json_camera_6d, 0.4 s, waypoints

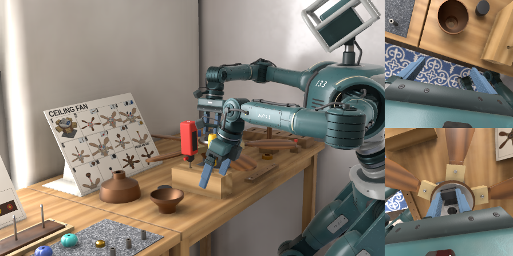R 67 14 1825, -10 99 6, -82 -12 56, 33. L 59 135 1380, -29 88 38, 49 -21 85, 110. Base. Camera 1358, -1 -97 -23
{"right": {"position": [0.067, 0.014, 1.825], "rotation": [-0.562, -0.006, -0.827, -0.821, -0.116, 0.559], "gripper": 0.033}, "left": {"position": [0.059, 0.135, 1.380], "rotation": [-0.823, -0.432, 0.369, 0.489, -0.210, 0.846], "gripper": 0.110}, "base": [0.000, 0.000, 0.000]}

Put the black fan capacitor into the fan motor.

{"right": {"position": [0.067, 0.019, 1.827], "rotation": [-0.562, -0.012, -0.827, -0.820, -0.123, 0.558], "gripper": 0.000}, "left": {"position": [0.059, 0.135, 1.380], "rotation": [-0.824, -0.434, 0.364, 0.481, -0.199, 0.854], "gripper": 0.110}, "base": [0.000, 0.000, 0.000]}
